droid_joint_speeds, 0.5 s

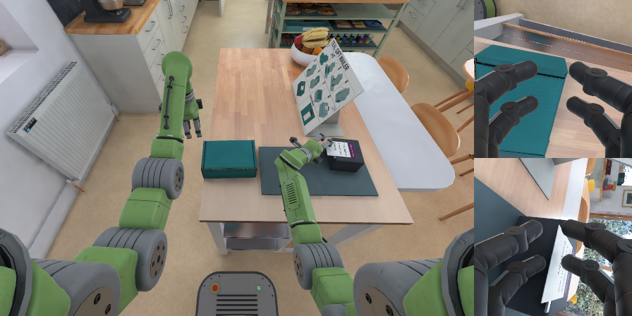R joints -3 -13 45 61 -45 -70 93, 618 -360 87, 58 -74 -35, 21 -28 94, 16, tips 18 -16 146, 18 16 145, -18 15 145, -18 -15 145. L joints -4 29 44 44 70 -159 -95, 624 164 172, 0 0 -100, 98 20 0, 27, tips 19 21 146, 18 -22 147, -18 -22 147, -18 22 147. Torso joints 793. Base. Head 0 55. Camera 106 -1 729, 57 0 -82, 0 -100 0

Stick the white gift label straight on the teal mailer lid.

[0.01, -0.01, 0.00, 0.01, 0.00, 0.01, -0.01, 0.94, 0.000, 0.002, 0.005, 0.000, 0.001, 0.007, 0.000, 0.002, 0.006, 0.000, -0.003, 0.006, 0.00, 0.00, 0.00, 0.00, 0.00, 0.00, 0.00, 0.78, 0.000, 0.000, 0.000, 0.000, 0.000, 0.000, 0.000, 0.000, 0.000, 0.000, 0.000, 0.000, 0.000, 0.000, 0.000, 0.000, 0.00, 0.00]
